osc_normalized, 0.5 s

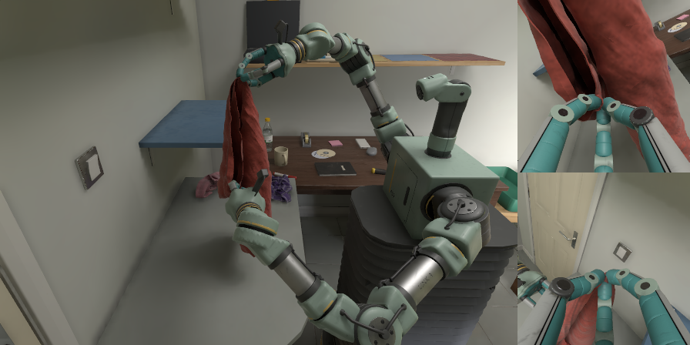R 573 33 1395, 78 56 -29, 54 -83 -15, 2, tips 0 -7 147, 8 7 148, -7 6 148. L 588 128 1114, 24 -95 -21, -97 -25 1, 0, tips 0 5 148, 10 -6 149, -6 -3 149. Base. Camera 497 806 1543, 5 -88 -48, -100 -5 -2

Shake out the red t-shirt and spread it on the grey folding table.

[-0.050, -0.203, -0.091, -0.102, 0.027, 0.182, 0.53, 0.000, 0.000, 0.000, 0.000, 0.000, 0.000, 0.000, 0.000, 0.000, -0.112, 0.286, 0.315, 0.128, 0.037, 0.224, 0.41, 0.000, 0.000, 0.000, 0.000, 0.000, 0.000, 0.000, 0.000, 0.000, 0.000, 0.000, 0.000]
